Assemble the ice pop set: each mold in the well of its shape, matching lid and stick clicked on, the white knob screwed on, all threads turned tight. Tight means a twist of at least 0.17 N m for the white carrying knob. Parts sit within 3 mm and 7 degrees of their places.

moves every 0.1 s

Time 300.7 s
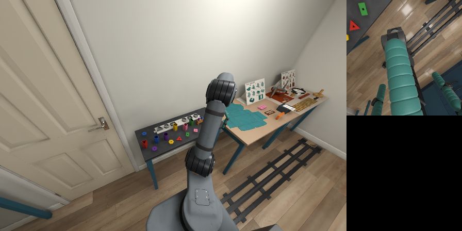C540 R569642393500600500590500543128e543554342 E474540

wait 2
R499500500 B500499500
R498500499
R498500499 B500498500
R497500498 B500497500
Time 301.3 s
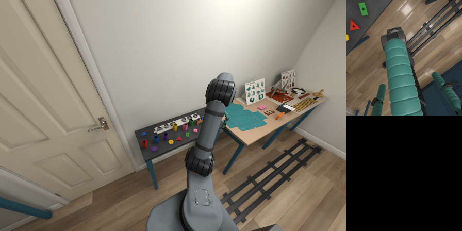C540 R568642393500600500590500543128e543554342 E474540

R496500498 B500496500
R496500498 B500495500
R496500498 B500494500
R495500497 B500494500
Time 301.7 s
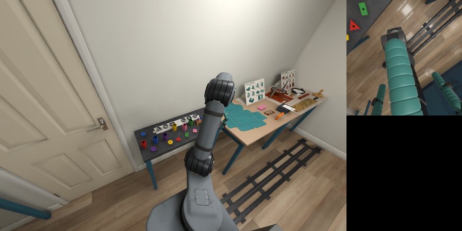C540 R567642392500600500590500543128e541553341 E474540

R494500496 B501493500
R493500496 B501492500
R492500497 B500492500
R492500496 B500491500
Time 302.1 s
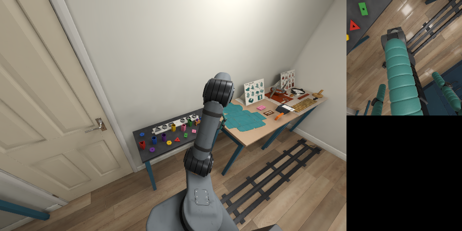C541 R564642390500600500590500543128e539552339 E474540

R492500495 B500490500
R491500495 B500490500
R490500495 B500489500
R489500495 B500489500
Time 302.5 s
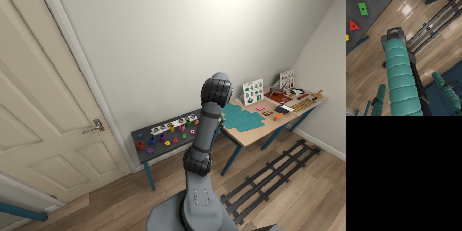C540 R560642388500600500590500543128e536551337 E474540

R489500494 B501488500
R489500494 B501487500
R488500495 B500487500
R488500494 B500486500
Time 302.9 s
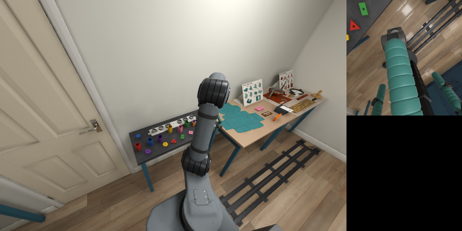C541 R555642386500600500590500543128e533550334 E474540

R487500492 B500486500
R486500493 B501485500
R487500493 B501485500
R486500493 B500485500
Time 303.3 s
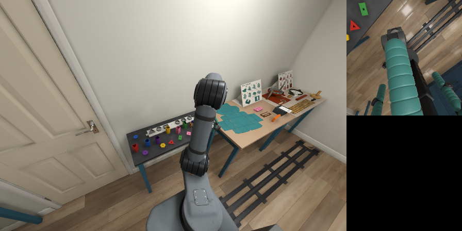C541 R549642383500600500590500543128e529548331 E474540

R486500492 B500484500
R485500492 B501484500
R486500493 B501484500
R485500493 B500483500
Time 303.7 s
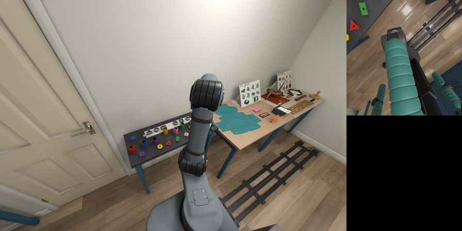C541 R543642380500600500590500543128e525547327 E474540

R485500492 B500483500
R485500491 B501483500
R484500492 B501483500
R483500493 B500482500
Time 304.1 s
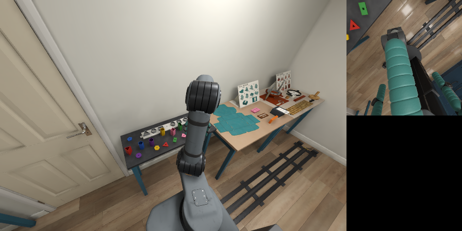C540 R536642376500600500590500543128e521547323 E474540

R485500492 B500482500
R486500491 B501483500
R484500491 B501483500
R483500492 B500483500
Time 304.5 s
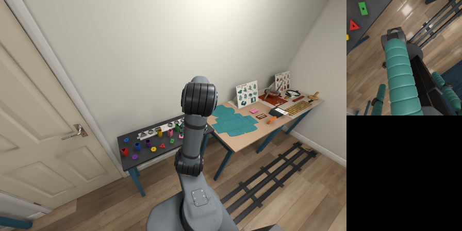C540 R529642373500600500590500543128e518546319 E474540

R483500492 B500482500
R485500491 B500482500
R485500492 B501482500
R485500492 B501483500
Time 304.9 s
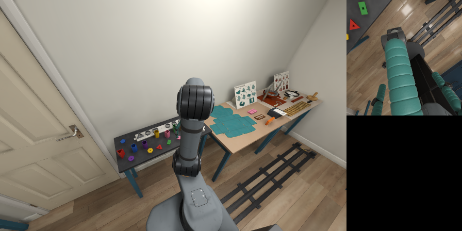C540 R522642369500600500590500543128e514546315 E474540

R484500493 B500483500
R485500491 B500484500
R485500491 B501484500
R485500493 B501484500
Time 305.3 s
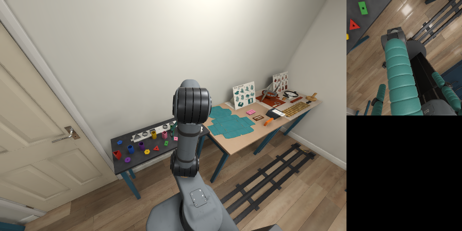C540 R516642366500600500590500543128e511546311 E474540

R485500494 B500484500
R486500493 B500484500
R487500492 B500485500
R487500493 B500485500
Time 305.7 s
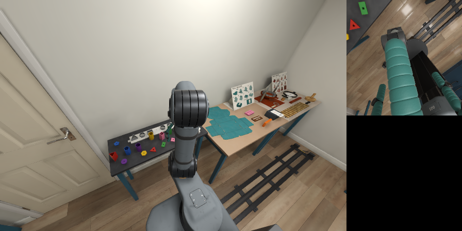C540 R509642363500600500590500543128e509546308 E474540

R487500493 B501486500
R487500493 B501486500
R488500494 B500487500
R489500494 B500487500
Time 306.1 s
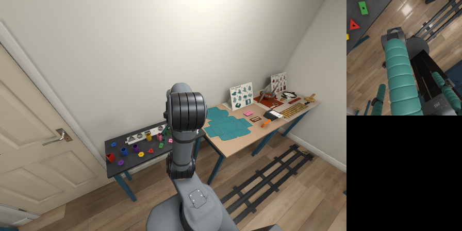C541 R504642360500600500590500543128e507546305 E474540

R489500494 B500488500
R489500495 B501488500
R490500495 B501489500
R490500495 B500489500
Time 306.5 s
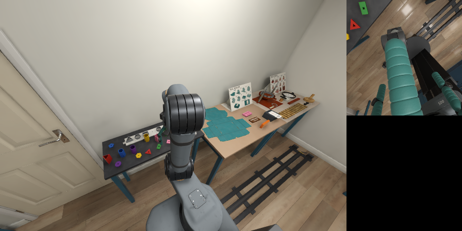C541 R499642357500600500590500543128e506546303 E474540

R491500495 B500490500
R492500495 B500491500
R493500496 B500492500
R493500497 B500492500
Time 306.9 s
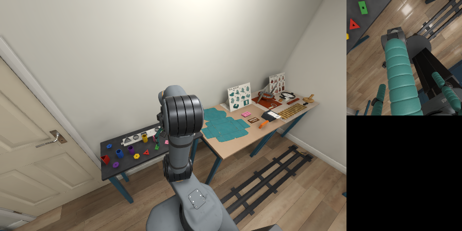C540 R496642356500600500590500543128e505546302 E474540

R493500497 B500493500
R494500497 B501494500
R495500497 B501494500
R495500498 B500495500
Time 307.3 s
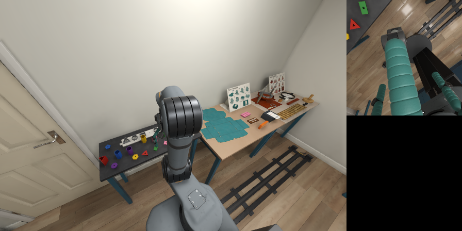C540 R493642354500600500590500543128e504546301 E474540

R497500498 B500496500
R498500498 B500497500
R497500499 B500497500
hold
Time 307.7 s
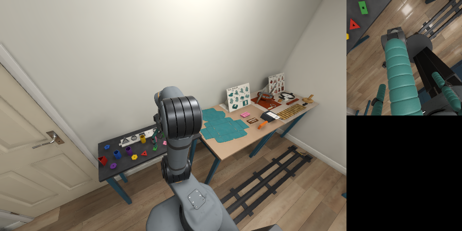C540 R492642354500600500590500543128e504546300 E474540

R499500500
hold
hold
hold
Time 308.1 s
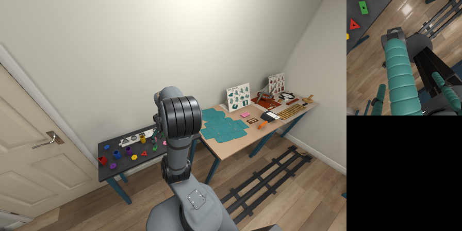C540 R492642354500600500590500543128e504546300 E474540

hold
E505504
E524518
E549535
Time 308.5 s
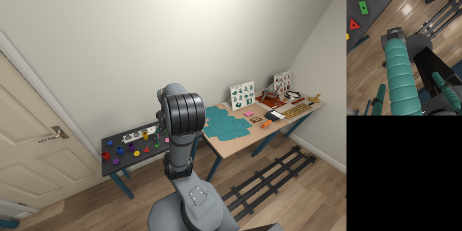C543 R498641354500600500592500539128e507545300 E477542

E564546
E558542
hold
hold
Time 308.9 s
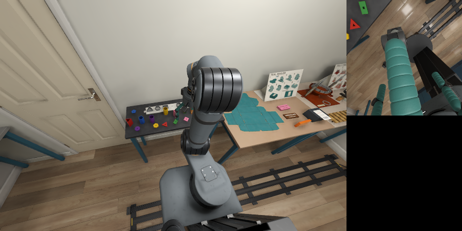C552 R526637353500600500599500517128e523542299 E490552

hold
hold
hold
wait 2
R499504506500503501460
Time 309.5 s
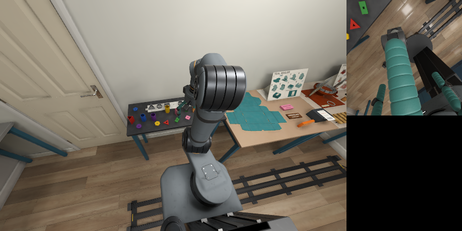C552 R527637353500600500599500516128e524542298 E491552

R498508513501506503460
R497513521502509504460
R496516527502512506460
R494519532502514507460
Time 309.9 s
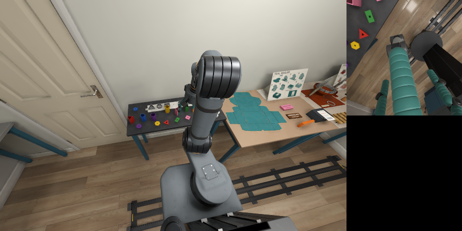C552 R526644363493600502600507500103e525541308 E491552

R494521536503516507460
R493522538504517508460
R493522538504517508466
R494522538504517508500
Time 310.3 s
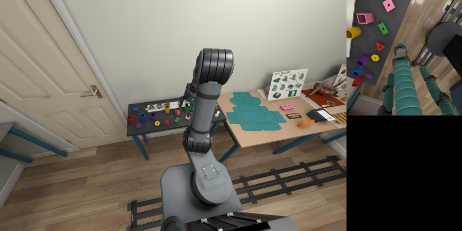C552 R523653379483598508596518477067e528544324 E491552

R494522538504517508500
R494522538504517508500
R494521538505517508500
R494521538505516508500
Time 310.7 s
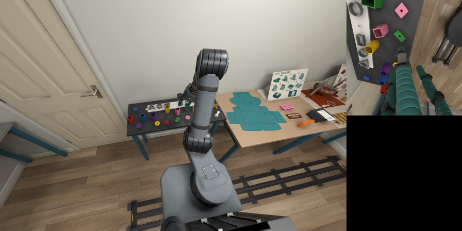C552 R521662393476596517586529457056e531550339 E491552

R494521538504516508500
R495521537504516507500
R495521535504516507500
R495520530503514507500
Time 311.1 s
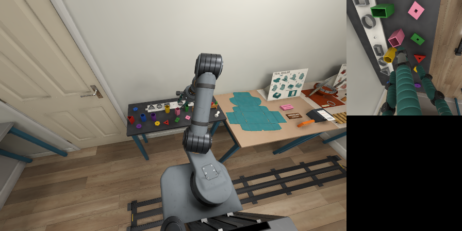C552 R518673410471591528568540438056e533559351 E491552

R496518524503511505500
R497515517503508503500
R498512510502505502500
R498507504
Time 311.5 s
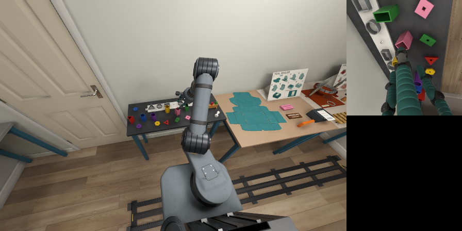C552 R517679416470589533559545433056e533566357 E491552

hold
hold
hold
R498506504500502500500
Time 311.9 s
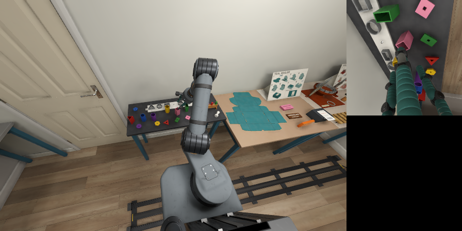C552 R517679417470589533559545433056e532566357 E491552

R495512508500503500500
R492519512501505500500
R490524514501506500500
R490525514501506500500
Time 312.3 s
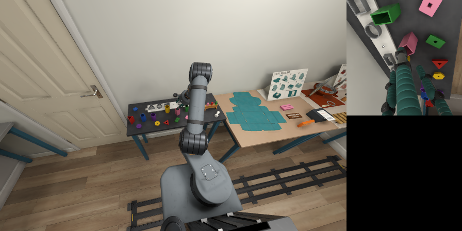C552 R514688422472589536554545429056e529573362 E491552

R492523512501505500500
R495518508501504500500
R498512505500503500500
R499506502
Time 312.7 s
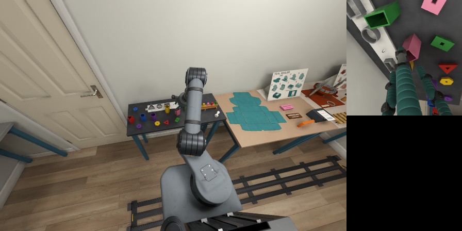C552 R512696425474589537550545426056e526580365 E491552

hold
hold
hold
R499504502
R498509504
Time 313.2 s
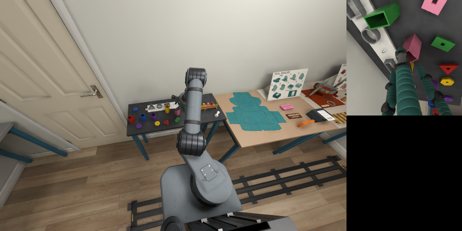C552 R511696425474589538549546426056e526581366 E491552

R497511505
R496510506501500499500
R496509505
R497507504500500500475
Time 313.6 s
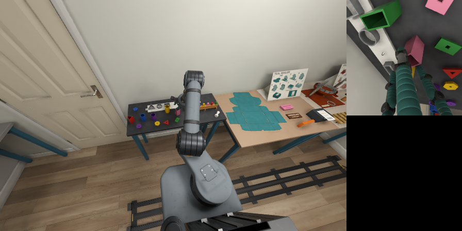C552 R510701428475589538550546426056e524586367 E491552

R499505502
R501503501
R500502500
hold
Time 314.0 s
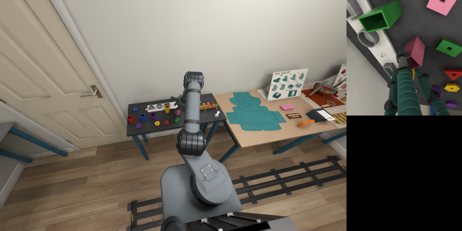C552 R510702428474589538550546426042e525587368 E491552

hold
hold
hold
hold
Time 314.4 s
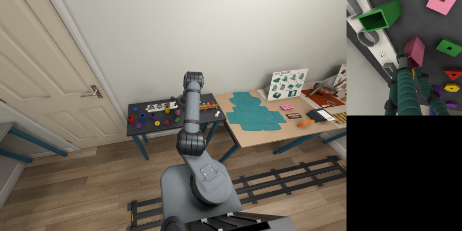C552 R510702428474589538550546426041e524587368 E491552

hold
R500491500
R501481501500501500500
R502470502500503500500
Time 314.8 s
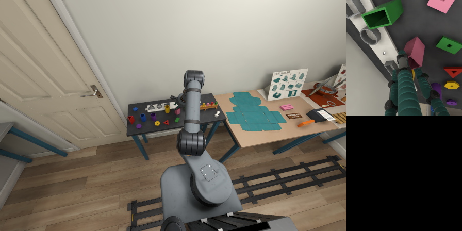C552 R510700428474589538550546426040e525584367 E491552

R505464505500504500500
R511461513500505500500
R518462522500507500500
R526472531500509501500
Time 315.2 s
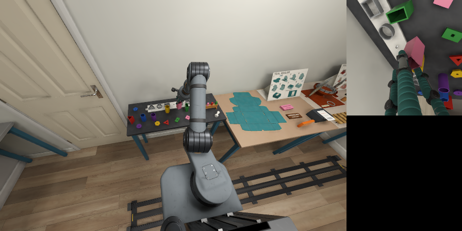C552 R514682434478589540544546422040e528573364 E491552

R530483538500511501500
R533493542500512501500
R533500542500513500500
R532507540501512500500
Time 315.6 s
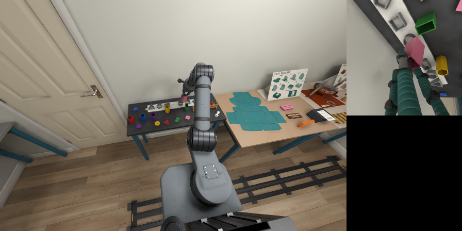C552 R528678450484589542529545415040e535581369 E491552

R528513536501511500500
R521520527501509500500
R513524518502506499500
R506522509502503499500
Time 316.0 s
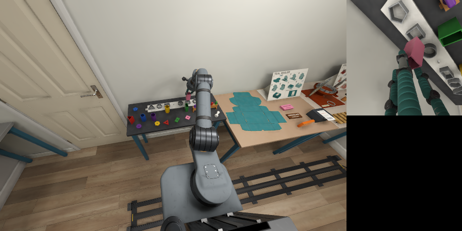C552 R538685461490589544518545412040e539597375 E491552

R501516503501502500500
R500509501
hold
hold
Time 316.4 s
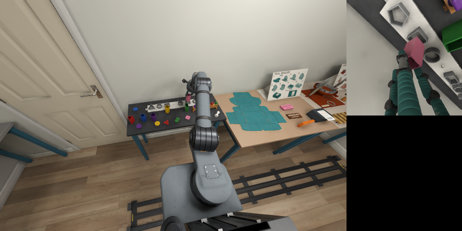C552 R539690463491589545516546413040e539601376 E491552

hold
hold
R500505499499499500500
R500511499
R501512500
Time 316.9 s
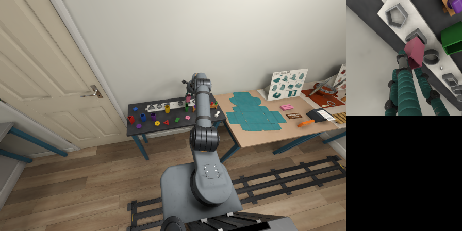C552 R539693463491589544517545412040e539603377 E491552

R501509500
R500509500
R500511500
R499512500
